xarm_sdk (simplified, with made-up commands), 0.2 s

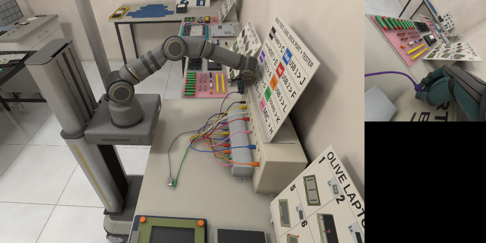R 580 221 137, 12 -3 -99, -3 100 -3, 6, tips 15 31 104, 20 50 106, 6 49 106. Base. Camera 389 -711 776, -9 74 -67, 100 8 -5
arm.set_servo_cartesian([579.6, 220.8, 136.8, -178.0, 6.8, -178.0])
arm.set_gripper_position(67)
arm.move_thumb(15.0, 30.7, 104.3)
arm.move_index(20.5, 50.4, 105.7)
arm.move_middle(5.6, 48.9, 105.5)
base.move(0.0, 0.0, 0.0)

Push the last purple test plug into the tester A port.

arm.set_servo_cartesian([584.0, 217.4, 135.8, -181.3, 7.1, -178.4])
arm.set_gripper_position(0)
arm.move_thumb(10.7, 56.5, 91.3)
arm.move_index(17.8, 34.6, 99.4)
arm.move_middle(4.2, 35.3, 98.7)
